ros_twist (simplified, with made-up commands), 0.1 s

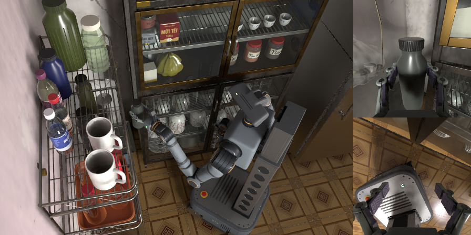R 214 -202 405, 0 0 -100, -42 -91 0, 106. L 606 164 905, 96 -26 -7, -26 -97 0, 65. Camera -85 992 2326, 28 -51 -81, -85 -52 4

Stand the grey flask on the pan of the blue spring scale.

right_twist: {linear: {x: 0.000, y: 0.000, z: 0.000}, angular: {x: 0.00, y: 0.00, z: 0.00}}
right_gripper: {position: 0.106}
left_twist: {linear: {x: 0.068, y: -0.004, z: -0.216}, angular: {x: 0.00, y: -0.02, z: -0.17}}
left_gripper: {position: 0.055}
